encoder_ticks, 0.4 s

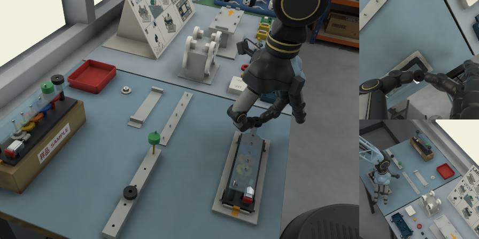R joints -19 20 -14 131 9 30 133, 530 57 67, 0 0 -100, -70 -71 0, 20, tips 0 -23 157, 30 107 170, 0 20 159, -30 106 172. Torso joints 407. Camera 595 589 502, 15 -74 -66, -96 -26 8
1830,2274,1892,3537,2152,2387,3560,20,0,-23,157,30,107,170,0,20,159,-30,106,172,407

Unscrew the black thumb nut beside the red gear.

1956,2269,2032,3535,2058,2384,3122,6,0,-16,155,30,98,175,0,9,155,-30,109,170,406
